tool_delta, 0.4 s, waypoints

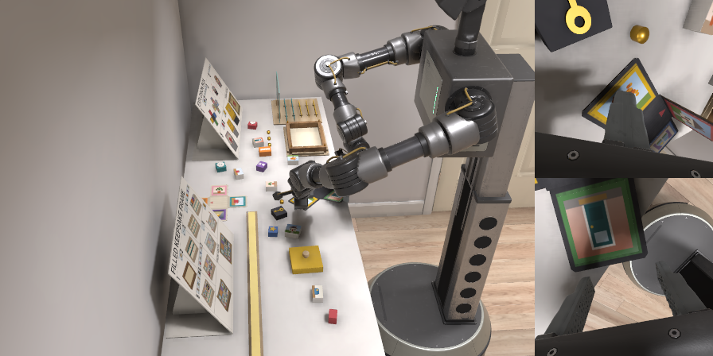R 281 1276 1588, 0 100 0, 66 0 75, 68. L 89 1297 1580, 1 81 59, 1 -59 81, 0. Base. Camera 1321, -1 60 80, 100 2 0

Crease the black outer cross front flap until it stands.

R500500518500501501452 L503499508500499501501 B500500500
